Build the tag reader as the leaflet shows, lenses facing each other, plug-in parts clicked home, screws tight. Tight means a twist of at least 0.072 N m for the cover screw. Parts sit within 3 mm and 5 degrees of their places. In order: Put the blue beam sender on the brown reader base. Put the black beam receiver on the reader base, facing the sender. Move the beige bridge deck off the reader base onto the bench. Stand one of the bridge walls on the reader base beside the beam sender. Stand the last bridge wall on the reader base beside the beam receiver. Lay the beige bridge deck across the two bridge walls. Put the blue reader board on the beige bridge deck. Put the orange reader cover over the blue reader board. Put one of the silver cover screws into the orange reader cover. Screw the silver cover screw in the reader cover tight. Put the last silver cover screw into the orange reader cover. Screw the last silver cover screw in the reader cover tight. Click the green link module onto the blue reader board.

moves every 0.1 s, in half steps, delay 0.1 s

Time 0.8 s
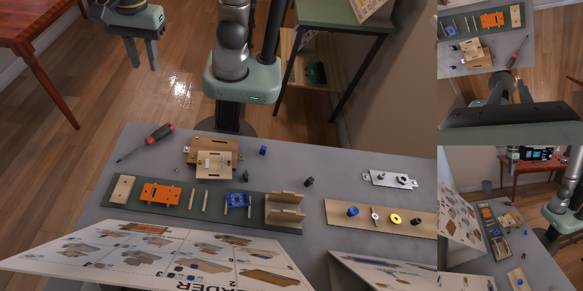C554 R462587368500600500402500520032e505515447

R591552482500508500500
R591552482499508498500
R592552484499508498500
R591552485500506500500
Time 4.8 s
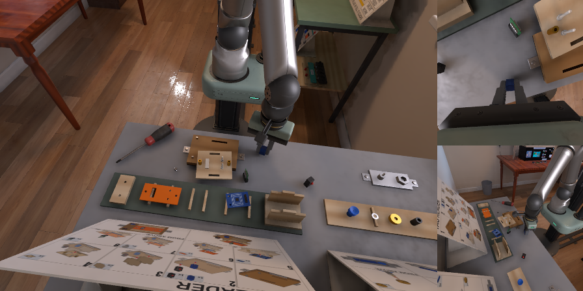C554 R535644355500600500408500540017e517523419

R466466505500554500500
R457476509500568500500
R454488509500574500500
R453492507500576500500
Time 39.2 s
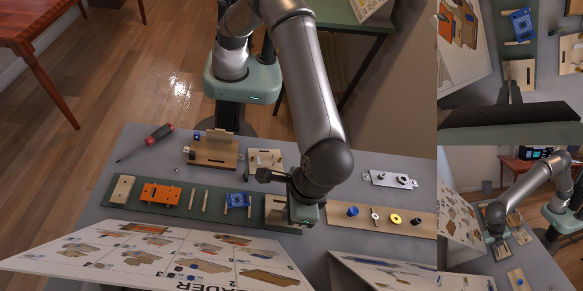C554 R542635302500600500512500599005e525549387

R493450508
R470458530
R445476553
R433490567
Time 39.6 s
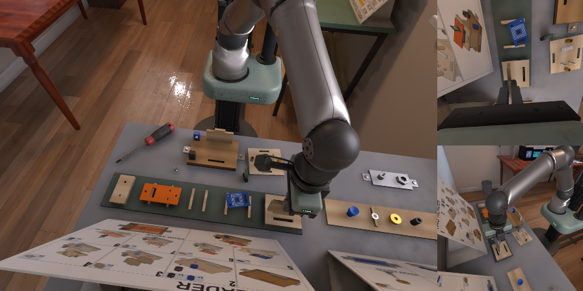C554 R539627305499600499512501599005e524544391

R431500571502500499500
R429502573
R427502572
R428502571
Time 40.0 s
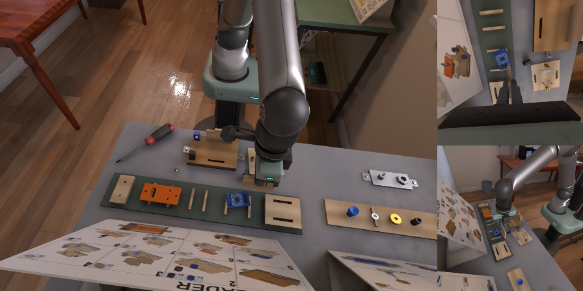C554 R521626322500600499512500599005e515530407

R428502571
R429502573
R431504569
R448520551
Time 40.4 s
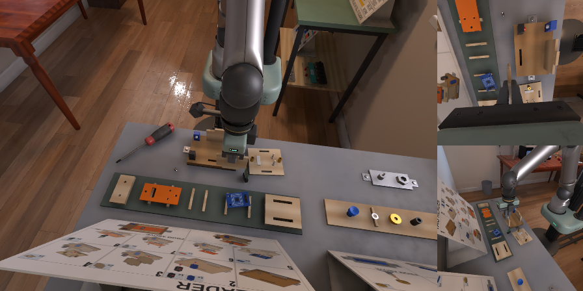C554 R507627336500600499512500599005e511525416

R470534530
R488530514
R496518505
R498508501
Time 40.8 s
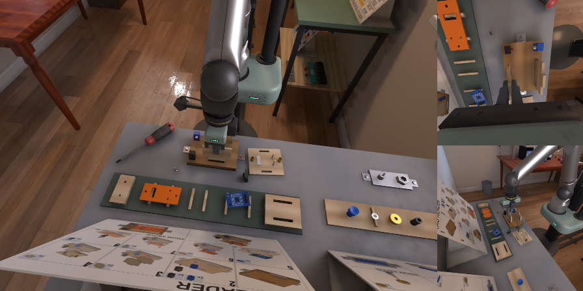C554 R500632344500600500512500599005e508523419

hold
R500500500
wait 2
R502502499
R502504499
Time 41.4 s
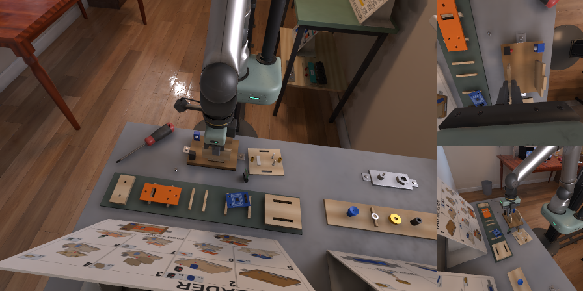C554 R499633345500600500512500599005e508523419

R500506500500500503500
R500508500
R499512498
R499514498
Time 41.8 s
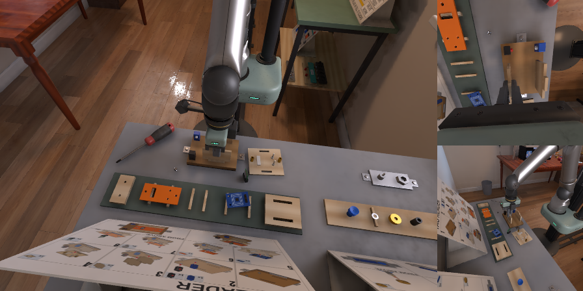C554 R500635344499600500512500599005e509524418

R500512500
R500508500
hold
hold
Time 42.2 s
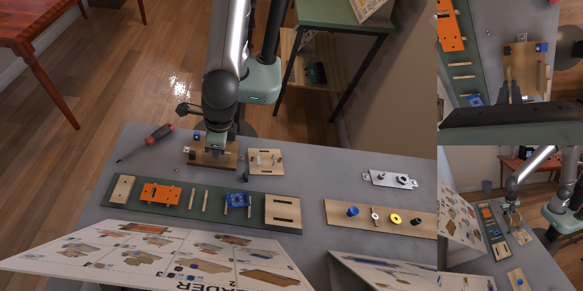C554 R499637344499600500512500599005e509524417

R500504500500500500500
hold
hold
R500504500500500500511
hold
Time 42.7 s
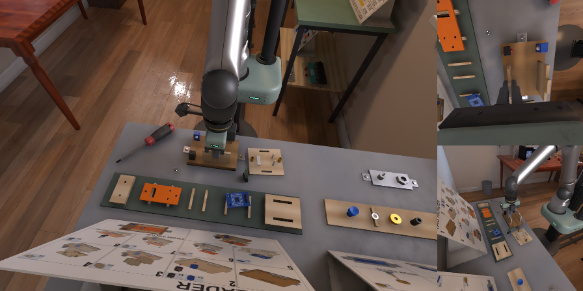C554 R499637344500600500512500599005e508524417

hold
hold
R500494500
R500484500
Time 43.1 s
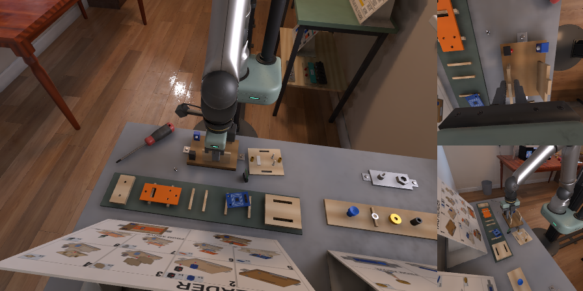C554 R499637344500600500512500599016e508524417

R500470500
R503452500
R521452502500498500540
R555472504500494500540
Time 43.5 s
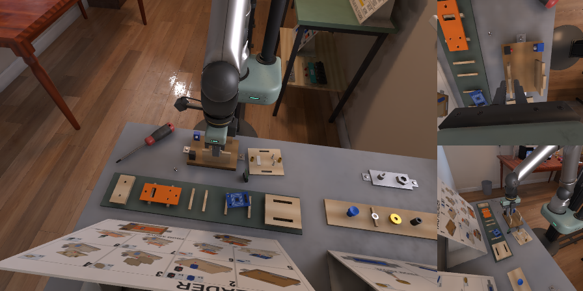C554 R500631344500600500512500599016e509523420

R584494505500492500540
R598512507500492500540
R603522508502492499540
R603524508502490499525e522506486
